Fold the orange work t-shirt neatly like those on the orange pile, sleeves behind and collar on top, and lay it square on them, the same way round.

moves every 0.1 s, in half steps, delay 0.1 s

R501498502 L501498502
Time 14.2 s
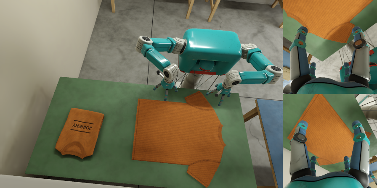C562 R548754394500600499600500492126t500427623i572500623m500572623r428500623e512714455 L640761389500600501400500508126t500573623i573500623m500427623r427500623e709719404

E490495
E465483
E433467
E407454
E398450
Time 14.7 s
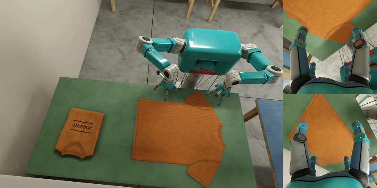C562 R548754394500600499600500492126t500427623i572500623m500572623r428500623e512714455 L640762389500600501400500508126t500573623i573500623m500427623r427500623e710719404

E410456
E441471
hold
hold
hold
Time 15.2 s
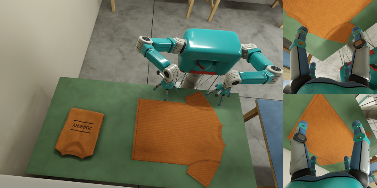C562 R548754394500600499600500492126t500427623i572500623m500572623r428500623e512714455 L640762389500600501400500508126t500573623i573500623m500427623r427500623e710719404

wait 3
E501500
E515508
E543522
E577540
E607556
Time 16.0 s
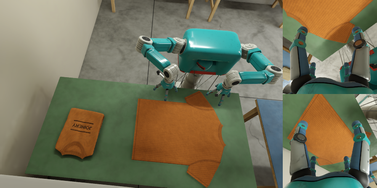C562 R548754394500600499600500492126t500427623i572500623m500572623r428500623e512714455 L640762389500600501400500508126t500573623i573500623m500427623r427500623e710719404

E624565
E626566
E612558
E583543
hold
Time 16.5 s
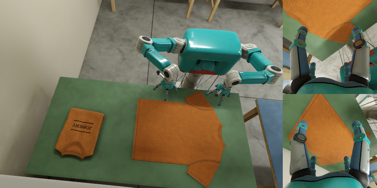C562 R548754394500600499600500492126t500427623i572500623m500572623r428500623e512714455 L640762389500600501400500508126t500573623i573500623m500427623r427500623e710719404

hold
hold
R500496502
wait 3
B500500501
B499500505
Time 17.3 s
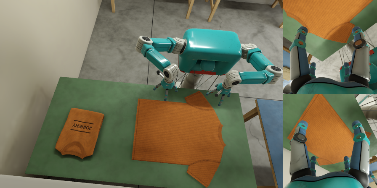C562 R548754394500600499600500492126t500427623i572500623m500572623r428500623e512714455 L640762389500600501400500508126t500573623i573500623m500427623r427500623e710719404

B499500513
B498500523
B497501531
R502498502 B496502537
L502496502 B495503544
